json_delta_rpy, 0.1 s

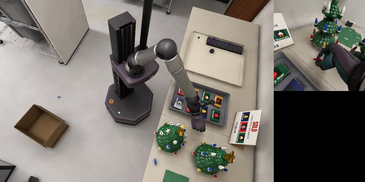R 647 113 912, 35 30 -89, 81 -58 12, 2, tips 15 34 124, 16 57 125, 6 44 67, -10 41 59, -21 40 53. Base. Camera 553 -398 1953, -31 28 -91, 58 81 5

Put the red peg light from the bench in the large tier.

{"arm": {"position": {"x": -2.8, "y": -3.0, "z": 4.1}, "rotation": {"roll": -3.5, "pitch": 1.1, "yaw": 1.6}, "grip": 0.00}}
